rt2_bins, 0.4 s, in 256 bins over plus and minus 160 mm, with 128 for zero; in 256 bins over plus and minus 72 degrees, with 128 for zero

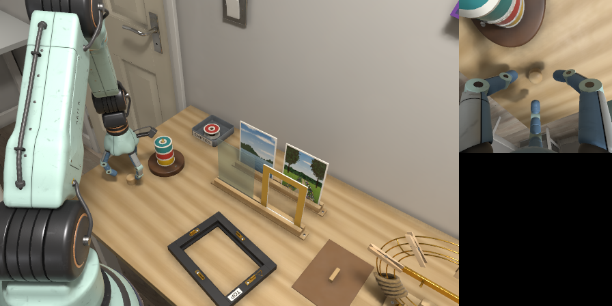R 235 388 57, 0 -1 -100, -74 -67 0, 67, tips 0 -42 146, 36 21 147, -36 21 146. Base. Camera 12 -429 841, 43 60 -67, 81 -59 -1

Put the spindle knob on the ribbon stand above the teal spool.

0 129 128 105 128 128 128 198 128 137 126 118 123 126 138 123 126 128 128 128
